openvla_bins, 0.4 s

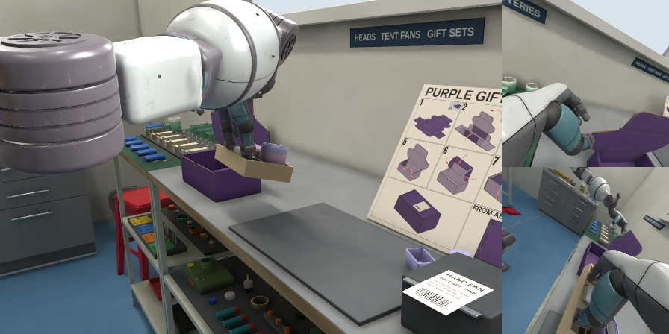R -24 -31 937, 6 96 26, -40 -22 89, 40, tips 22 17 153, 21 99 155, 8 56 79. L -133 -176 1385, 50 71 -50, -82 19 -55, 30, tips 22 -33 153, 30 -83 155, 6 -83 154. Base. Camera 368, -6 -96 -26

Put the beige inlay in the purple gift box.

104 118 180 131 117 118 54 128 128 128 128 128 128 128 128 128 128 128 128 128 128 128 64 128 128 128 128 128 128 128 128 128 128 128 128
